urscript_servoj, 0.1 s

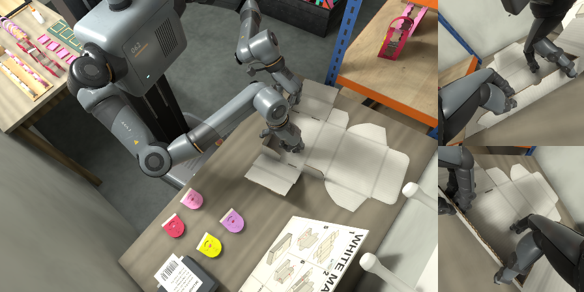R joints 51 24 -51 94 45 -92 45, 558 9 40, -35 -12 -93, 88 29 -36, 96, tips 17 -13 121, 29 104 124, 6 107 125, -13 40 67. L joints 20 53 -38 131 26 -77 68, 511 134 64, 1 -18 -98, -100 -4 0, 0, tips 17 -41 123, 24 -55 125, 6 -55 124, -13 -54 121. Torso joints 551. Base. Camera 741 -409 869, -37 32 -87, 82 55 -15
servoj([0.8961, 0.4194, -0.8925, 1.6409, 0.7838, -1.6093, 0.7886]) # right
rq_move(0) # right
set_thumb([0.017, -0.013, 0.121]) # right
set_index([0.029, 0.104, 0.124]) # right
set_middle([0.006, 0.107, 0.125]) # right
set_ring([-0.013, 0.040, 0.067]) # right
servoj([0.3485, 0.9295, -0.6698, 2.2942, 0.4542, -1.3401, 1.1842]) # left
rq_move(255) # left
set_thumb([0.017, -0.041, 0.123]) # left
set_index([0.024, -0.055, 0.125]) # left
set_middle([0.006, -0.055, 0.124]) # left
set_ring([-0.013, -0.054, 0.121]) # left
set_torso([0.551])
set_base([0.000, 0.000, 0.0000])

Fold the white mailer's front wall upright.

servoj([0.8748, 0.4382, -0.8928, 1.6762, 0.7752, -1.5969, 0.7845]) # right
set_thumb([0.015, -0.008, 0.122]) # right
set_index([0.029, 0.106, 0.123]) # right
set_middle([0.006, 0.107, 0.126]) # right
servoj([0.3528, 0.9274, -0.6701, 2.2904, 0.4573, -1.3439, 1.1847]) # left
set_thumb([0.021, -0.071, 0.108]) # left
set_index([0.023, -0.037, 0.117]) # left
set_middle([0.006, -0.046, 0.120]) # left
set_ring([-0.013, -0.049, 0.119]) # left
set_base([0.000, 0.000, 0.0005])
